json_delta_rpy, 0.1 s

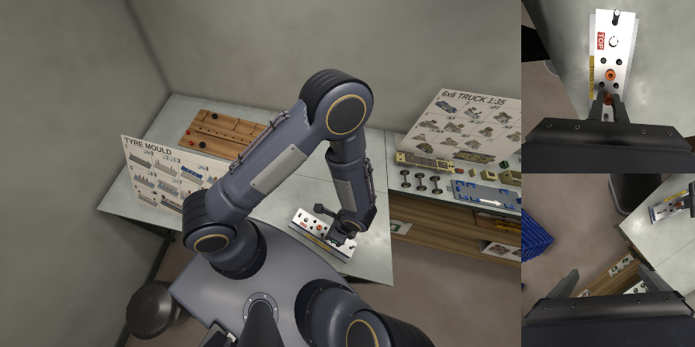R 331 -431 1157, 1 0 -100, 29 96 0, 110. L 292 -81 855, 0 0 -100, 100 1 0, 17. Base. Head 35 61. Camera 26 35 1577, 39 27 -88, 57 -82 0

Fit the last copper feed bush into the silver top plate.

{"left": {"position": {"x": 0.1, "y": -0.1, "z": -1.1}, "grip": 0.00}}
